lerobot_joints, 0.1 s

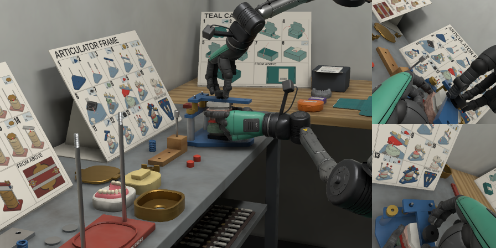R joints 126 23 -117 88 77 -83 103, 609 -112 138, 0 -1 -100, 78 -63 1, 36, tips 15 21 124, 24 72 126, 6 72 126, -10 40 65, -22 40 58. L joints 39 3 -59 88 -58 -60 168, 606 -104 85, 79 -62 -1, -62 -79 0, 43, tips 15 -8 124, 14 -86 125, 6 -45 63, -10 -43 56, -22 -42 51. Torso joints 199. Base. Camera 94 1347 479, 37 -89 -27, -92 -38 -1
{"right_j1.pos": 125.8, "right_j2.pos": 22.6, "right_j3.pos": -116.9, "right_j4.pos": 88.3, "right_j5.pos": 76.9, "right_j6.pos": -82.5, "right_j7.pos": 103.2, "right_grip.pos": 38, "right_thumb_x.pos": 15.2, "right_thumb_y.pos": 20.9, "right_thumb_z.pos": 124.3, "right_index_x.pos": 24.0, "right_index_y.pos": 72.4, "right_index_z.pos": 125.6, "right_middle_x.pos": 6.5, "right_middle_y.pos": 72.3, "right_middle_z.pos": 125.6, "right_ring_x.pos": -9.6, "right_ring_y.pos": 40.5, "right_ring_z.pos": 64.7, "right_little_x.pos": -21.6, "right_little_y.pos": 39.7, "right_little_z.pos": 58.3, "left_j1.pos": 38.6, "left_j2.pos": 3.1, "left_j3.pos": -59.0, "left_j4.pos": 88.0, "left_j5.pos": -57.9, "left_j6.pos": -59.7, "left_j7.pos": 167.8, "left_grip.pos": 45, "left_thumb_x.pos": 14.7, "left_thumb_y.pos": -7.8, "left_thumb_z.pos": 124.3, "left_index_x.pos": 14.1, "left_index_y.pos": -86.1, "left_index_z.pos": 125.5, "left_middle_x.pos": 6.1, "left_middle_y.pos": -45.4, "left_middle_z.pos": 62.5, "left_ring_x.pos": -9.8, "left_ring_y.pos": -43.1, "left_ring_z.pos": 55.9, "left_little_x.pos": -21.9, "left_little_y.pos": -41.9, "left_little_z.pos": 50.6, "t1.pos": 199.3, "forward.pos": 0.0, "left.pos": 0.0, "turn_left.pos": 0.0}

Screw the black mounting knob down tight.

{"right_j1.pos": 127.4, "right_j2.pos": 31.9, "right_j3.pos": -117.2, "right_j4.pos": 96.6, "right_j5.pos": 73.0, "right_j6.pos": -67.5, "right_j7.pos": 82.4, "right_grip.pos": 38, "right_thumb_x.pos": 15.4, "right_thumb_y.pos": 21.0, "right_thumb_z.pos": 124.4, "right_index_x.pos": 24.0, "right_index_y.pos": 72.8, "right_index_z.pos": 125.6, "right_middle_x.pos": 6.7, "right_middle_y.pos": 72.3, "right_middle_z.pos": 125.7, "right_ring_x.pos": -9.6, "right_ring_y.pos": 40.4, "right_ring_z.pos": 66.2, "right_little_x.pos": -21.4, "right_little_y.pos": 39.7, "right_little_z.pos": 58.4, "left_j1.pos": 38.6, "left_j2.pos": 3.0, "left_j3.pos": -58.9, "left_j4.pos": 88.3, "left_j5.pos": -57.7, "left_j6.pos": -59.8, "left_j7.pos": 167.5, "left_grip.pos": 29, "left_thumb_x.pos": 16.8, "left_thumb_y.pos": -26.5, "left_thumb_z.pos": 122.6, "left_index_x.pos": 15.9, "left_index_y.pos": -67.3, "left_index_z.pos": 124.3, "left_middle_x.pos": 6.2, "left_middle_y.pos": -45.0, "left_middle_z.pos": 62.7, "left_ring_x.pos": -9.9, "left_ring_y.pos": -43.0, "left_ring_z.pos": 55.8, "left_little_x.pos": -21.4, "left_little_y.pos": -41.5, "left_little_z.pos": 50.9, "t1.pos": 198.1, "forward.pos": 0.0, "left.pos": -0.1, "turn_left.pos": 0.0}
